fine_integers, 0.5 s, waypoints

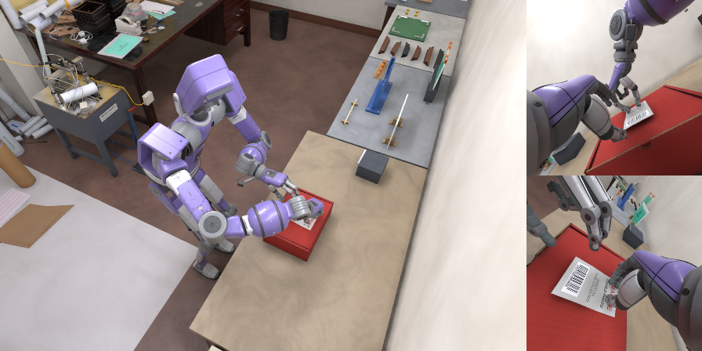R 581 -40 100, 9 0 -100, 21 98 2, 22, tips 16 29 123, 23 66 125, 6 66 126, -10 40 66. L 472 -12 138, 66 -2 -75, -75 3 -66, 58, tips 15 -10 124, 24 -83 126, 7 -83 125, -10 -40 66. Base. Camera 737 -795 1269, -28 57 -77, 90 44 1
58104,-3996,9987,3281,30331,194,2152,1557,2950,12350,2334,6583,12501,595,6621,12558,-997,4039,6642,47188,-1187,13825,-17748,18393,-6902,5830,1500,-1013,12444,2363,-8339,12575,657,-8346,12524,-1001,-4014,6554,0,0,0

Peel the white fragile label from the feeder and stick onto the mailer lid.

54420,-3916,9637,3151,30307,72,2211,1461,2669,12495,2401,6656,12556,695,6621,12558,-997,4039,6542,52440,9388,15728,-18835,19453,-5547,7700,1497,147,12441,2362,-9487,12573,657,-9497,12523,-1004,-4045,6520,16,-25,-1
